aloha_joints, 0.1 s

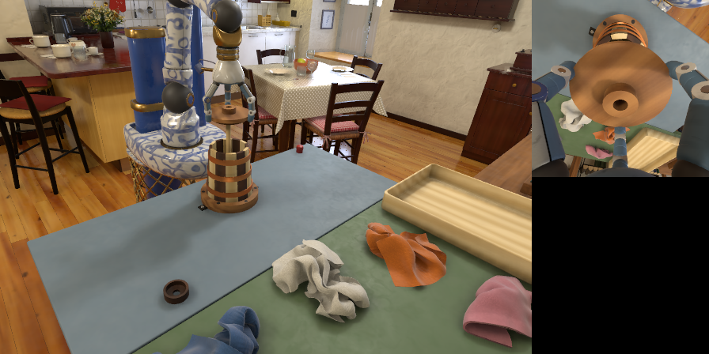R joints 63 -6 56 108 6 76 -96, 399 -15 283, 0 0 -100, 3 100 0, 114, tips 0 -64 147, 56 33 146, -57 32 146. Torso joints 483. Base. Camera 1168 -542 598, -65 58 -49, 64 76 4
[1.099, -0.110, 0.979, 1.886, 0.096, 1.318, -1.684, 0.80, 0.000, -0.064, 0.147, 0.056, 0.033, 0.146, -0.057, 0.032, 0.146, 0.483, 0.000, 0.000, 0.000]

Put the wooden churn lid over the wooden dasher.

[1.098, -0.117, 0.975, 1.904, 0.094, 1.298, -1.686, 0.70, 0.000, -0.038, 0.146, 0.040, 0.019, 0.147, -0.038, 0.016, 0.146, 0.483, 0.000, 0.000, 0.000]
